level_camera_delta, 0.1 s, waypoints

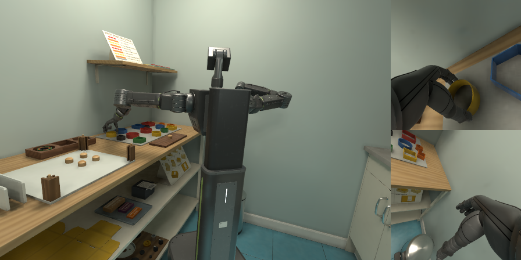R 277 180 1582, 0 100 0, -32 0 95, 81, tips 13 -10 103, 18 89 104, 3 90 105, -11 90 102, -24 88 86. L -573 367 1432, -1 100 0, 100 1 -1, 65, tips 13 -1 105, 20 -78 106, 5 -79 105, -9 -34 55, -18 -33 49. Base. Camera 406, 1 22 98, 100 -6 0

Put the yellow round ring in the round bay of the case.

R500500500500500500500 L500500500500501500484t500487501i500506501m500506500r500500498l500500500 B500500499
